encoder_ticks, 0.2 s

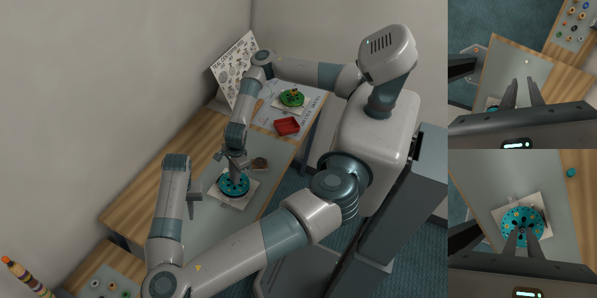R joints 81 13 -106 113 -105 77 43, 450 21 74, -1 0 -100, 86 -50 0, 22. L joints 73 60 -77 125 82 -93 4, 485 310 181, 0 0 -100, 87 50 0, 27. Torso joints 835. Base. Camera 85 754 1139, 33 -59 -73, -87 -49 -1
2973,2196,844,3333,854,2926,2536,22,2880,2732,1171,3469,2982,986,2090,27,835,0,0,2048

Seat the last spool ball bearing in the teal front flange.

2980,2198,850,3341,859,2931,2540,22,2879,2732,1171,3469,2981,986,2090,27,835,0,0,2048
